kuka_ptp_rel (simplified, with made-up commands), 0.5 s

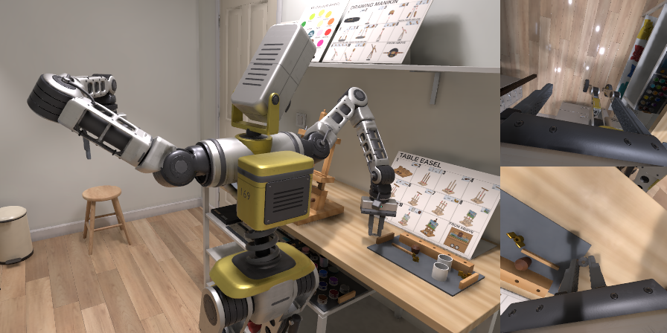R joints 146 55 81 134 -84 -40 -150, -55 -454 60, -1 0 -100, 71 71 -1, 19. L joints -20 126 35 105 125 -90 32, 381 314 330, 0 0 -100, 0 -100 0, 110. Torso joints 465. Base. Camera -727 494 612, 81 -51 -29, -53 -85 3

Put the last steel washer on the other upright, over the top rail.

R: PTP_REL {A1 -10.95, A2 -31.38, A3 -2.56, A4 4.38, A5 -30.94, A6 -15.34, A7 32.61}
R: GRIP(0.0)
L: PTP_REL {A1 0.10, A2 0.04, A3 0.04, A4 0.12, A5 0.04, A6 -0.02, A7 0.13}
